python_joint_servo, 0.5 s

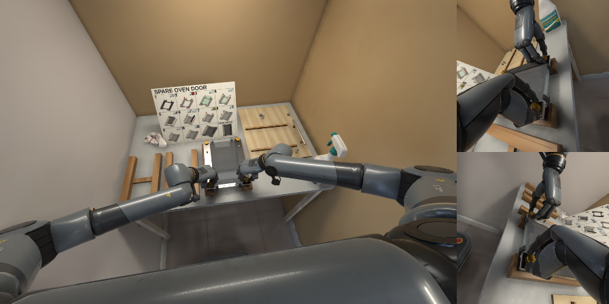R joints 29 58 -68 105 69 -31 -26, 454 -141 50, -1 -1 -100, 34 94 -1, 13, tips 16 32 123, 25 62 125, 6 60 124, -13 42 57. L joints 29 43 -74 102 27 -35 22, 454 26 50, 0 0 -100, -57 82 0, 13, tips 16 -32 124, 25 -62 125, 6 -61 124, -13 -42 57. Torso joints 846. Base. Camera 121 -9 760, 57 -8 -82, -14 -99 0
right.servo_j([0.498, 1.015, -1.181, 1.830, 1.196, -0.548, -0.452])
right.gripper.move(0.013)
right.move_thumb(0.016, 0.032, 0.123)
right.move_index(0.025, 0.062, 0.125)
right.move_middle(0.006, 0.060, 0.124)
right.move_ring(-0.013, 0.042, 0.057)
left.servo_j([0.503, 0.755, -1.295, 1.783, 0.465, -0.602, 0.390])
left.gripper.move(0.013)
left.move_thumb(0.016, -0.032, 0.124)
left.move_index(0.025, -0.062, 0.125)
left.move_middle(0.006, -0.061, 0.124)
left.move_ring(-0.013, -0.042, 0.057)
torso.move(0.846)
base.move(0.000, 0.000, 0.000)

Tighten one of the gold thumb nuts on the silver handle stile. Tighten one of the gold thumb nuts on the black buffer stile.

right.servo_j([0.074, 0.799, -0.872, 1.882, 0.299, -0.695, 0.431])
right.gripper.move(0.000)
right.move_thumb(0.019, 0.053, 0.117)
right.move_index(0.024, 0.051, 0.121)
right.move_middle(0.006, 0.051, 0.120)
right.move_ring(-0.013, 0.042, 0.056)
left.servo_j([0.945, 0.767, -1.577, 1.662, 1.558, -0.503, -0.725])
left.gripper.move(0.000)
left.move_thumb(0.018, -0.052, 0.117)
left.move_index(0.024, -0.052, 0.122)
left.move_middle(0.006, -0.054, 0.121)
left.move_ring(-0.013, -0.043, 0.056)
base.move(0.000, 0.000, -0.001)
